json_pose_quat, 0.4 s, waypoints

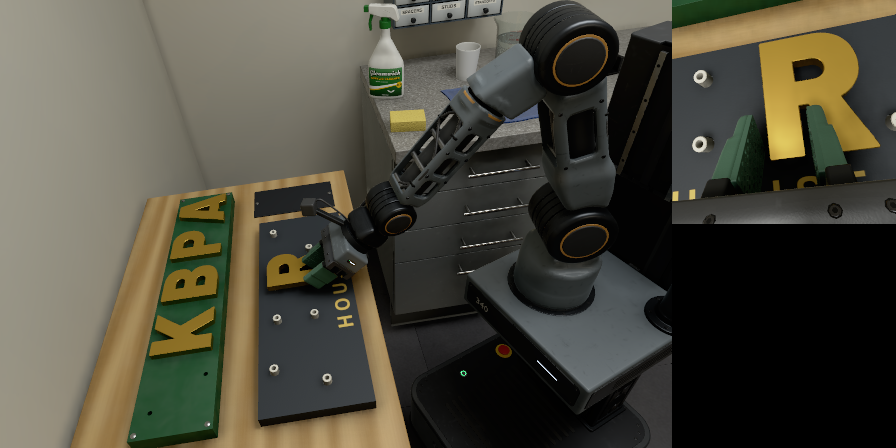R 474 -185 907, 72 -27 -64, -34 -94 0, 37. Base. Camera 654 380 1523, -29 -70 -65, -89 45 -9
{"arm": {"position": [0.474, -0.185, 0.907], "rotation": [0.075, 0.892, -0.157, 0.417], "gripper": 0.037}, "base": [0.000, 0.000, 0.000]}

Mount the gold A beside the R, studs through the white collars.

{"arm": {"position": [0.476, -0.191, 0.929], "rotation": [0.074, 0.893, -0.159, 0.415], "gripper": 0.035}}
